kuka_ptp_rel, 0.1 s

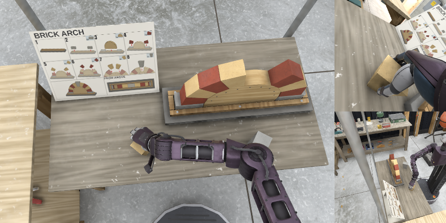R joints 67 -3 -95 81 44 -54 43, 444 225 821, 0 0 -100, 60 80 0, 62, tips 13 3 105, 17 77 105, 4 78 106, -10 79 102, -23 80 90. Torso joints 650. Base. Camera 218 129 1873, 32 1 -95, 2 -100 0

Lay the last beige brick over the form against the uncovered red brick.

GRIP(64.8)
SET_thumb({thumb_x -0.1, thumb_y 3.9, thumb_z 0.3})
SET_index({index_x 0.0, index_y -3.2, index_z 0.1})
SET_middle({middle_x 0.0, middle_y -2.6, middle_z 0.0})
SET_ring({ring_x 0.0, ring_y -1.9, ring_z 0.0})
SET_little({little_x 0.1, little_y -2.0, little_z 0.9})
